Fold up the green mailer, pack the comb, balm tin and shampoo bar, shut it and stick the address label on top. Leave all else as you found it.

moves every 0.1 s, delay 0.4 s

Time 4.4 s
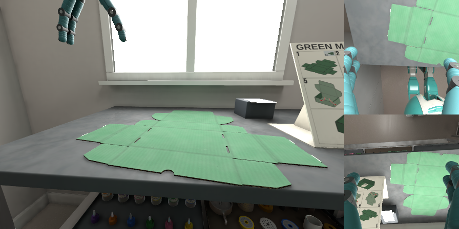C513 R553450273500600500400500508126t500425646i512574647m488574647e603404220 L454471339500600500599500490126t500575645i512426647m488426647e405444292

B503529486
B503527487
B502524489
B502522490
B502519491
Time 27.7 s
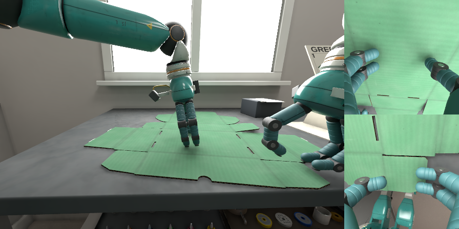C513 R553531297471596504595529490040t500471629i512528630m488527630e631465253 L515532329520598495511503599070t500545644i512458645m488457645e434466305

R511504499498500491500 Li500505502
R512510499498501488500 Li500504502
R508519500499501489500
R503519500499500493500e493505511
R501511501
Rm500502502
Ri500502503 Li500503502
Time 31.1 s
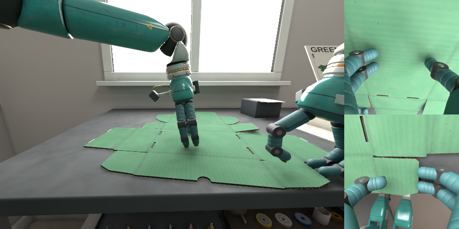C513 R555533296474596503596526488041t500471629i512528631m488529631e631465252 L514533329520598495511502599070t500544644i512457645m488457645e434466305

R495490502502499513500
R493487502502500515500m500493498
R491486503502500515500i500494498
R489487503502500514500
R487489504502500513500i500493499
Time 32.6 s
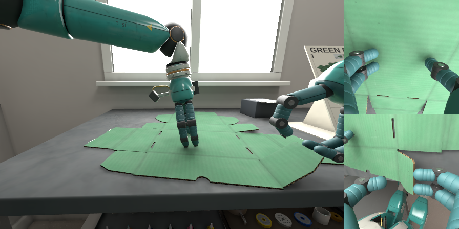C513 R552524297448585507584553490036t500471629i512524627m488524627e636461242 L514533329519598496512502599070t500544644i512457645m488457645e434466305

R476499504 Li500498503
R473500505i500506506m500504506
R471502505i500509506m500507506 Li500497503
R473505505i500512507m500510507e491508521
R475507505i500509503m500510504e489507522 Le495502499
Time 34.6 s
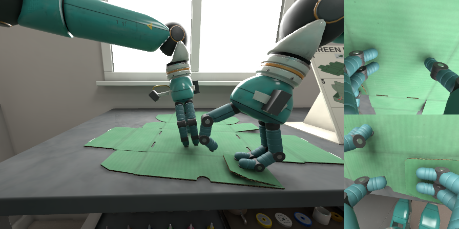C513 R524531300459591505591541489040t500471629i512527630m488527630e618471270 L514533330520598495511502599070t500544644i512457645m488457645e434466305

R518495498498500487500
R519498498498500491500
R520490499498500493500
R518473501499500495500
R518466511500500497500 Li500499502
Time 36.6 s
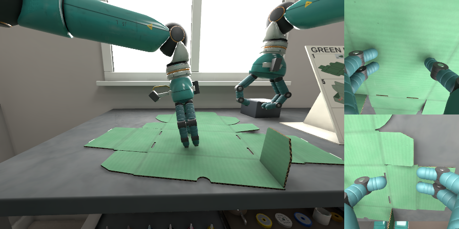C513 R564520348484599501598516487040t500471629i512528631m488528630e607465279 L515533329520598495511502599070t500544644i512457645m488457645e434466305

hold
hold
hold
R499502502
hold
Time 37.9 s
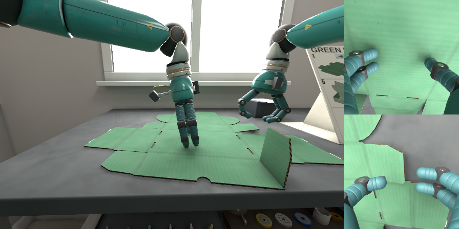C513 R566527349483598503598518488040t500471629i512528631m488528630e608469279 L514533329520598495511502599070t500544644i512457645m488457645e434466305

R489502503501500505500
R492496502501500508500
R495491502501500512500
R496487502502500515500
R494485502502500516500
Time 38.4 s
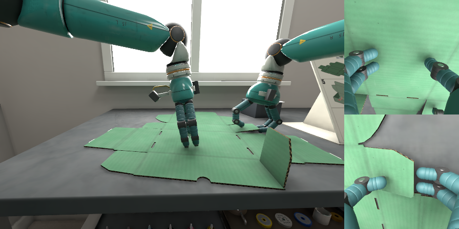C513 R560535350476597504596524488040t500471629i512528630m488528630e607473280 L514533329520598495511502599070t500544644i512457645m488457645e434466305

R492484502502500515500
R490484503502500514500
R488486503501500509500
R486488503500500504500
R482490504500500502500
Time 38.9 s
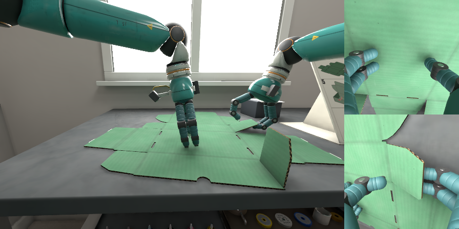C513 R556528350453588506587547489041t500471629i512528631m488528630e611475276 L514533329520598495511503599070t500544644i512457645m488457645e434466305

R480492504
R479495504
R479498504e490495508
R479503504499500498500m500499500
R480507504499500496500
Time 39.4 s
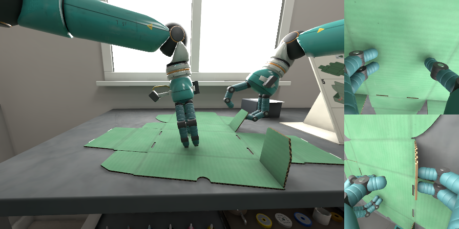C513 R548520351443582507581557490041t500471629i512528631m488528630e610475278 L514533329520598495511502599070t500544644i512457645m488457645e434466305

R482512504499500495500
R486514503500500494500i500499499
R489516503499500493500
R490517503499500493500
R492517502499500494500
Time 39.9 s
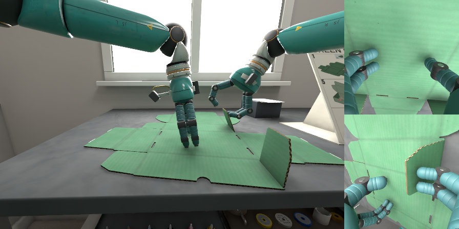C513 R537521352446584506584554490041t500471629i512528631m488528630e602474282 L514533329520598495511503599070t500544644i512457645m488457645e434466305

R494516501499500496500i500500501m500501501
R495513501500500498500
R498509502500500499500
R501502501500500498500
R504495501499500496500i500501501 Li500499503
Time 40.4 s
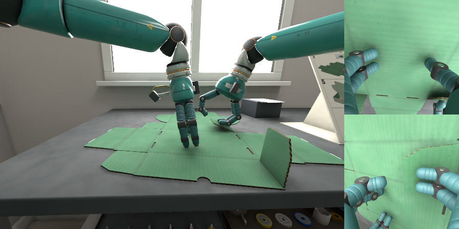C513 R531529353457590505589544489040t500471629i512527630m488527630e596475286 L514533329520598495511503599070t500544644i512457645m488457645e434466305

R508489500498500492500m500502501
R512486500498500488500
R515490499498500487500
R518493498498500487500
R520497498498500489500
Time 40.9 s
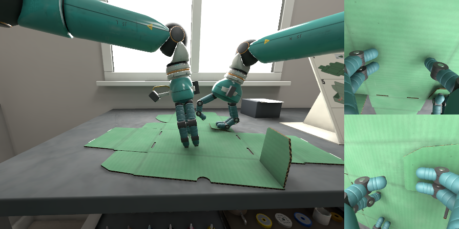C513 R532529353463593505592538488040t500471629i512527631m488528631e594472287 L514533329520598495511503599070t500544644i512457645m488457645e434466305

R519496498499500492500m500499500
R519481497499500494500
R519465495499500496500
R524471485
R531486473499500499500
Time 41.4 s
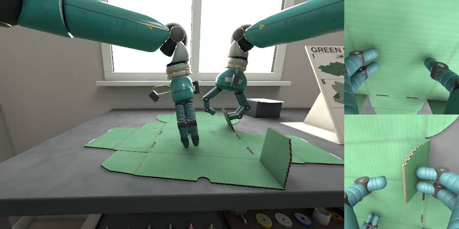C513 R541525352484599502598516488041t500471629i512528631m488529631e593466288 L514533329520598495511503599070t500544644i512457645m488457645e434466305

R535497466499500499500
R535501465
R534503465
R534505465499500499500e533493467 Li500499502
R535509466
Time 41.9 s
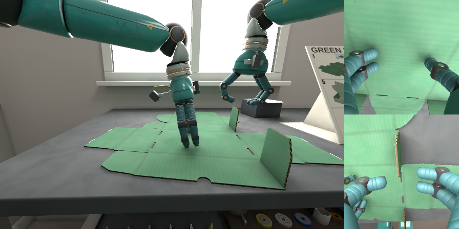C513 R555513343490599502599510487040t500471629i512528631m488528631e607458279 L514533329520598495511503599070t500544644i512457645m488457645e434466305

R534515470
R530528480
R523537490
R513527497
R505510501
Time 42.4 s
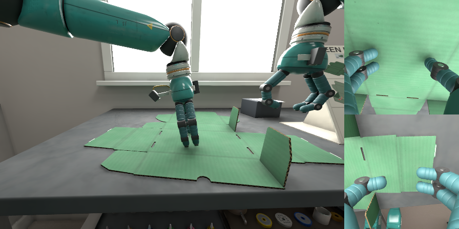C513 R574516323491600502599509487040t500471629i512528631m488528631e626456260 L515533329520598495511502599070t500544644i512457645m488457645e434466305

hold
hold
hold
Li500500503
R500507501
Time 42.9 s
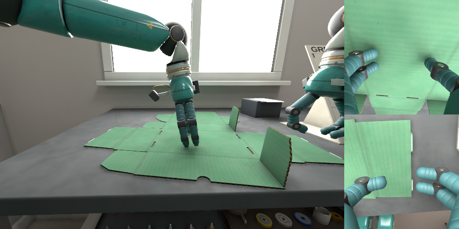C513 R582527319491600501599509487040t500471629i512528631m488528631e629459256 L515533329520598496511502599070t500544644i512457645m488457645e434466305

R500519500500500501500 Lt500500501
R500526500500500502500
R500524501500499502500
R498516501
R494508501500500501500m500501500
R491508501m500501501
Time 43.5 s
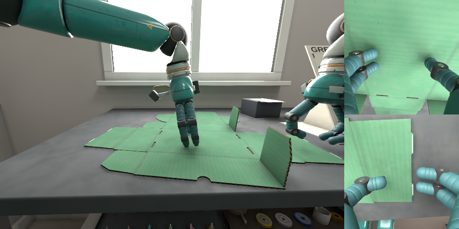C513 R582534319489599501599511487040t500471629i512528631m488528631e629462256 L514533329520598496511502599070t500544644i512457645m488457645e434466305

R489508502
R491506501500500502500i500501502m500501502 Lt500500499
R494504501500500504500 Li500499503
R496502501500500506500m500498502
R497500500500500507500i500498502m500497502
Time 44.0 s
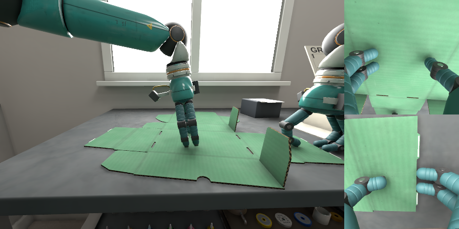C513 R580536320489599502599511488041t500471629i512528629m488529629e628464258 L514533329520598496511502599070t500544645i512457645m488457645e434466305

R498497500501499508500i500497502
R499494501501499510500i500496501m500495501
R498491501501500513500i500495500
R498488501502500514500m500494499
R496486501502500514500i500494498
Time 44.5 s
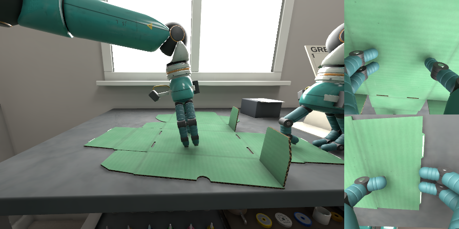C513 R579535320481598503597519488044t500471629i512531632m488531632e630463255 L514533329520598495511503599070t500544644i512457645m488457645e434466305

R493485502502500515500i500493498m500493498
R490486503502500515500i500492497m500492497e504497491
R487487503502500514500m500491497
R483487503501500512500i500491497m500490497
R486490503501500508500i500497499m500497499
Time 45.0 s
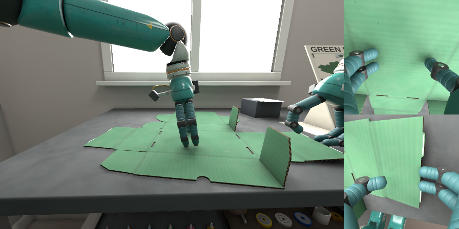C513 R579528320459591505590542489044t500471629i512532633m488532633e633463249 L514533329519598495512503599070t500544644i512457645m488457645e434466305

R489489503501500505500i500502500m500503500
R488492502i500504501m500504501
R489494503m500504501
hold
hold
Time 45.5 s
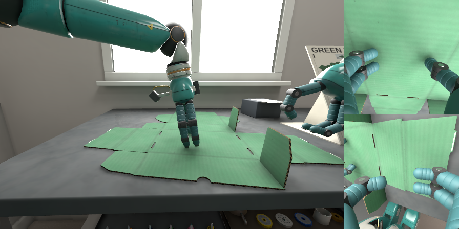C513 R572521320443582507581557490037t500471629i512524630m488524630e634463247 L515533329520598495511503599070t500544644i512457645m488457645e434466305

hold
hold
R514509499498500489500
R527517497496500477500
R527523498496500473500
R521528499496500474500 Li500500502
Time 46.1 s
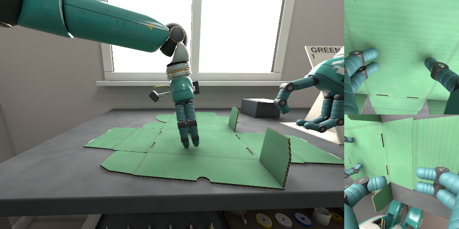C513 R569519321443582507581558490040t500471629i512527631m488528630e633462248 L515533329520598495511503599070t500544644i512457645m488457645e434466305

R512532500497499480500
R504531501498499487500
R497521501499500493500
R493508501e495500508
R490506501
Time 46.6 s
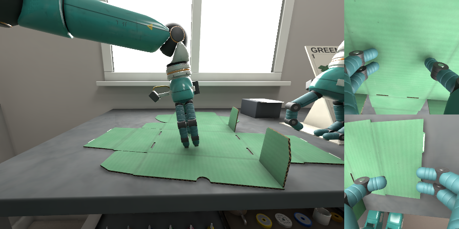C513 R581531320479598502597521488040t500471629i512527631m488528630e630462255 L515533329520598495511503599070t500544644i512457645m488457645e434466305

R490506501i500501502
R492506501m500500502
Lt500500501
Ri500498502 Li500499503
Rm500497502
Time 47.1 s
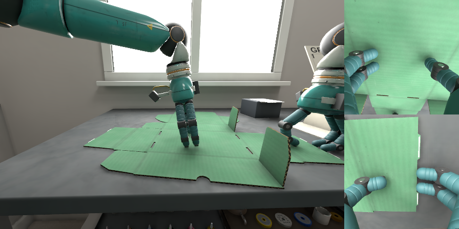C513 R580536320490599502599510488041t500471629i512529629m488529629e628463259 L515533329520598495511502599070t500544644i512457645m488457645e434466305

Ri500497502m500496502
R495505501500500504500
R496503501500500506500i500496502m500495502
R497502500500499508500i500495502m500494502
R497499500501499509500i500495501 Lt500500499i500499503
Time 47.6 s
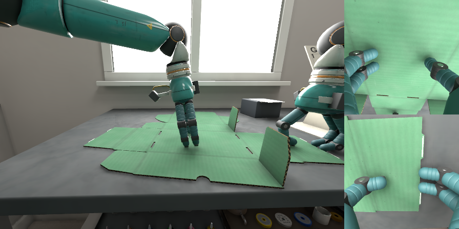C513 R579536320490599502599510488043t500471629i512531630m488531630e627463259 L514533329520598496511502599070t500544645i512457645m488457645e434466305

R497496501501500511500m500494500
R497494501501500512500i500495499m500494499
R497495501501500509500m500493498
Ri500494498
Rm500492497
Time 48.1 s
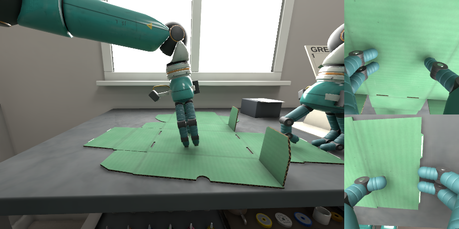C513 R579534320478598503597522488043t500471629i512530633m488530633e630463255 L514533329520598496511502599070t500544644i512457645m488457645e434465305

Ri500494497 Li500500503
Ri500493497m500492497
Rm500492497
R495497501501500504500i500494497m500492497
R494491501501500510500i500494497m500492497
R493487502502499513500i500494497m500492497
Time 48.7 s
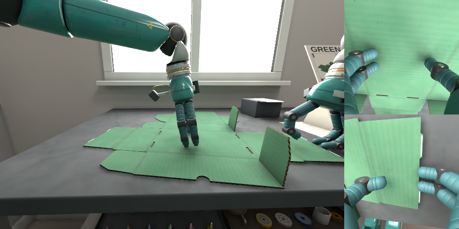C513 R579533320472596503595528488042t500471629i512529632m488529632e631463253 L514533329520598495511502599070t500544644i512456645m488457645e434466305

R491485502502499514500i500494497m500492497
R489485503502500514500m500492497
R486486503502500513500i500494498
R483488503502500512500m500493499
R481490504501500509500
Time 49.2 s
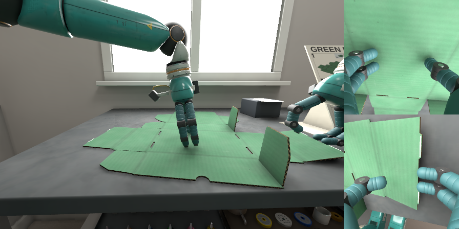C513 R579528320458591505590542489041t500471629i512528630m488528630e633462249 L514533329519598495512503599070t500544644i512457645m488457645e434466305

R479493504500500506500i500498502m500496502 Li500500503
R477495504i500500504m500498504
R481499504i500504505m500501505
R489504503500499502500i500507507m500504507
Ri500510507m500508507
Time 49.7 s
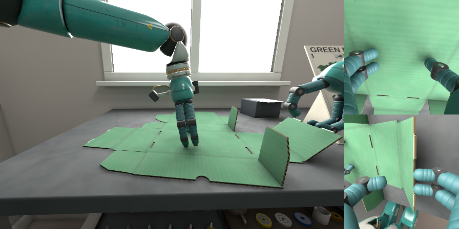C513 R573520321445583507583555490034t500471629i512521625m488522625e634462248 L514533329520598495512502599070t500544644i512457645m488457645e434466305

Ri500512508m500510508
Ri500514508m500512508 Li500499503
Ri500515508m500513508
Ri500516508m500514508
Ri500517507m500515508
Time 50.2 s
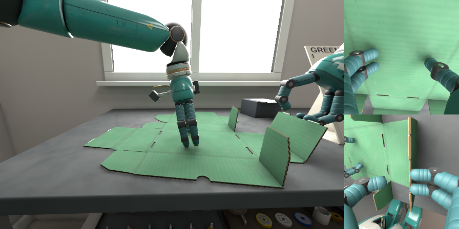C513 R570517321444583507582556490032t500471629i512520627m488520627e633462249 L514533329520598495511502599070t500544644i512457645m488457645e434466305

R495511502i500516507m500514507 Li500498503
Ri500516507m500514507
hold
Lt500500501
Li500497503
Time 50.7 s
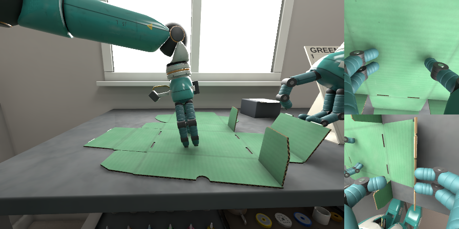C513 R570517321445583507582556490040t500471629i512527629m488527629e633462249 L514533329520598495511502599070t500544644i512458645m488457645e434466305

Ri500508505m500506506
Ri500506505m500504506
Ri500504505m500502506
R491512502i500502505m500501505
R498511501500499502500i500501505m500499505
